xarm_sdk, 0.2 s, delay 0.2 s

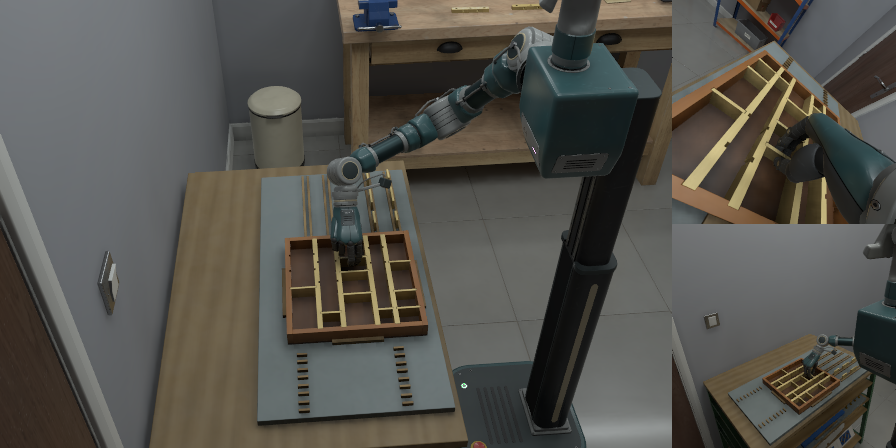R 477 -69 871, 2 5 -100, 0 100 5, 1, tips 16 39 124, 24 55 125, 7 55 125, -10 43 56, -22 42 51. Base. Camera 574 1251 2147, -3 -75 -66, -100 6 -2
arm.set_servo_cartesian([477.4, -69.0, 871.1, 177.3, 1.4, -179.8])
arm.set_gripper_position(7)
arm.move_thumb(15.9, 39.1, 123.9)
arm.move_index(23.8, 54.9, 125.2)
arm.move_middle(7.2, 54.8, 125.4)
arm.move_ring(-9.8, 43.0, 55.8)
arm.move_little(-21.8, 41.6, 51.1)
base.move(0.0, 0.0, 0.0)

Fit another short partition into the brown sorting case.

arm.set_servo_cartesian([477.4, -69.7, 870.6, 177.4, 1.4, -179.9])
arm.set_gripper_position(77)
arm.move_thumb(15.5, 35.0, 124.4)
arm.move_index(24.0, 59.6, 125.6)
arm.move_middle(7.2, 59.6, 125.8)
arm.move_ring(-9.9, 42.8, 55.9)
arm.move_little(-21.2, 41.1, 51.5)
base.move(0.0, -0.1, 0.0)
